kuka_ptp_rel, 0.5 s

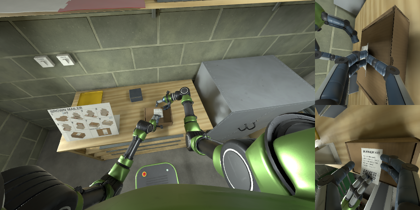R joints 7 18 75 70 -93 91, 585 -112 144, 4 50 -87, -8 -86 -50, 60, tips 0 -39 145, 12 38 146, -12 38 146. L joints -33 -5 97 11 -68 6, 505 -79 113, 74 -50 -45, -50 2 -86, 0, tips 0 4 145, 12 -7 146, -12 -7 146. Torso joints 753. Base. Head -9 57. Camera 103 -11 925, 54 -8 -84, -15 -99 0

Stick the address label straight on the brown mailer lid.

R: PTP_REL {A1 -4.16, A2 0.16, A3 -5.11, A4 0.19, A5 5.60, A6 -3.24}
R: GRIP(60.7)
